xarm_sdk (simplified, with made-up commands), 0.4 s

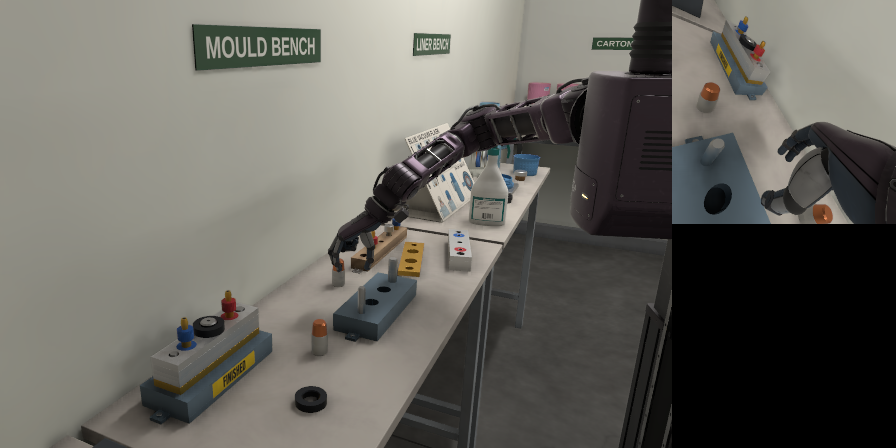R 493 -216 109, 0 0 -100, 99 17 0, 46, tips 13 10 104, 20 69 105, 5 68 105, -8 34 55, -18 33 50. Base. Camera 365 852 559, 14 -94 -32, -99 -15 0
arm.set_servo_cartesian([492.8, -215.8, 109.3, -179.8, -0.1, 99.5])
arm.set_gripper_position(482)
arm.move_thumb(12.6, 10.2, 104.2)
arm.move_index(20.3, 68.5, 105.5)
arm.move_middle(5.1, 68.4, 105.2)
arm.move_ring(-8.0, 33.9, 55.2)
arm.move_little(-17.7, 32.7, 49.9)
base.move(0.0, 0.0, 0.0)

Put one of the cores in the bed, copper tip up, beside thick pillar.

arm.set_servo_cartesian([527.5, -307.2, 102.5, -180.0, -0.1, 84.8])
arm.set_gripper_position(485)
arm.move_thumb(12.9, 9.9, 105.0)
arm.move_index(20.3, 68.6, 105.5)
arm.move_middle(5.0, 68.0, 105.2)
arm.move_ring(-8.1, 33.9, 55.3)
arm.move_little(-17.2, 32.8, 49.6)
base.move(-0.1, -0.2, 0.0)
